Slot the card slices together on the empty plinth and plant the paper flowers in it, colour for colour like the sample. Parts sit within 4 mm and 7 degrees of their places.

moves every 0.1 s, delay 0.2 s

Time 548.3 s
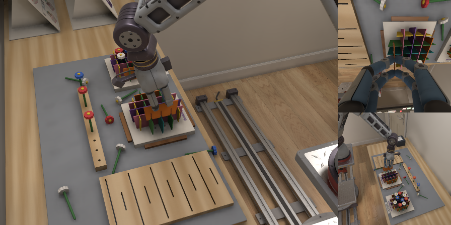C544 R498663425520597515465493593000t519494646i518507646m482506646r482495646e558545395

R499513501
R500514500499500500500
R500514500
R500515500
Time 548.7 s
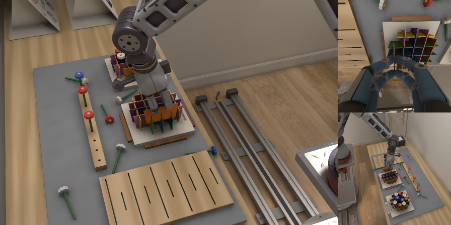C544 R498667425521597513466495594000t519494646i518507646m482506646r482495646e556547396

R500514500
R500513500
R500512500
R500511500
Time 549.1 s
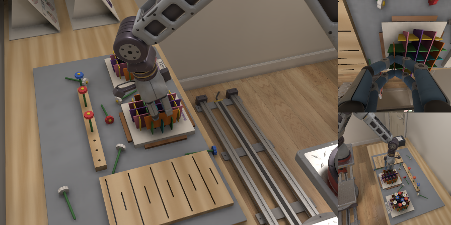C544 R498672425521597513466495594000t519494646i518507646m482506646r482495646e553549397

R500507500
hold
hold
hold
